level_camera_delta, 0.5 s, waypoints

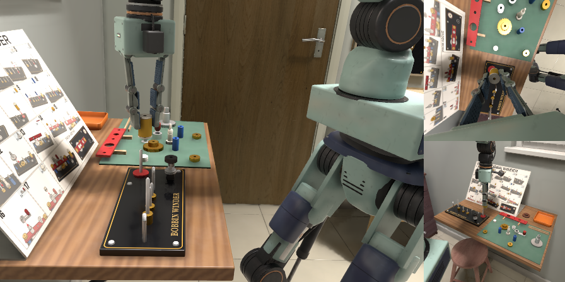R -116 207 662, 1 100 1, 86 -1 52, 26. Base. Camera 1137, 3 35 94, 100 -7 0

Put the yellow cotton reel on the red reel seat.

R496516482499500501497 B500500500
